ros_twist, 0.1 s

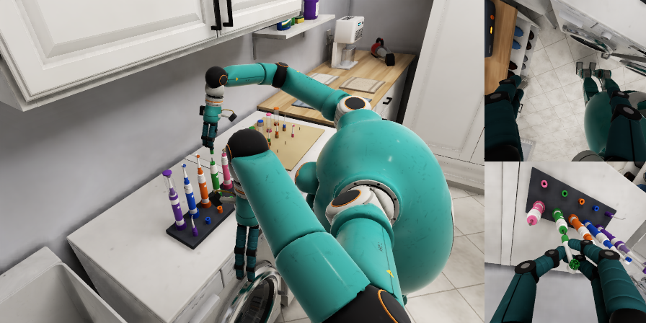R 515 -113 250, 17 18 -97, -8 98 16, 0, tips 0 -6 145, 12 12 147, -12 3 144. L 246 312 277, 0 1 -100, 0 -100 -1, 126, tips 0 75 145, 12 -74 147, -12 -74 147. Base. Camera 120 717 772, 27 -79 -55, -96 -27 -7

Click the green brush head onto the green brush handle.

right_twist: {linear: {x: 0.002, y: 0.006, z: -0.008}, angular: {x: 0.00, y: 0.00, z: 0.00}}
right_gripper: {position: 0.000}
right_thumb: {thumb_x: 0.000, thumb_y: 0.000, thumb_z: 0.000}
right_index: {index_x: 0.000, index_y: 0.000, index_z: 0.000}
right_middle: {middle_x: 0.000, middle_y: 0.000, middle_z: 0.000}
left_twist: {linear: {x: 0.000, y: 0.000, z: 0.000}, angular: {x: 0.00, y: 0.00, z: 0.00}}
left_gripper: {position: 0.126}
left_thumb: {thumb_x: 0.000, thumb_y: 0.000, thumb_z: 0.000}
left_index: {index_x: 0.000, index_y: 0.000, index_z: 0.000}
left_middle: {middle_x: 0.000, middle_y: 0.000, middle_z: 0.000}
cmd_vel: {linear: {x: 0.000, y: 0.000}, angular: {z: 0.00}}
